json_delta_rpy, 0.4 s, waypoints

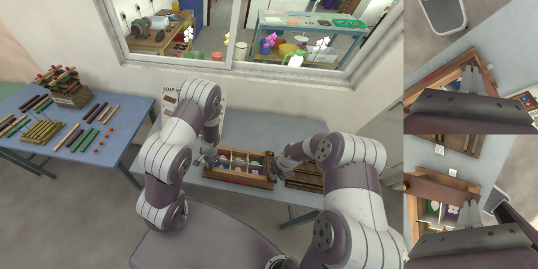R 453 -129 106, 0 0 -100, -71 -70 0, 3. L 358 184 108, -1 0 -100, 44 90 0, 3. Base. Camera 9 36 836, 55 30 -78, 47 -88 0

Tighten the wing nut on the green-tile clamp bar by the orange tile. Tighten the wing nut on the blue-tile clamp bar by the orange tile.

{"right": {"position": {"x": 1.0, "y": 0.2, "z": 0.2}, "rotation": {"roll": -0.1, "pitch": 0.1, "yaw": -31.7}, "grip": 0.00}, "left": {"position": {"x": 0.9, "y": 0.0, "z": -0.8}, "rotation": {"roll": 0.1, "pitch": -0.3, "yaw": -31.5}, "grip": 0.00}}
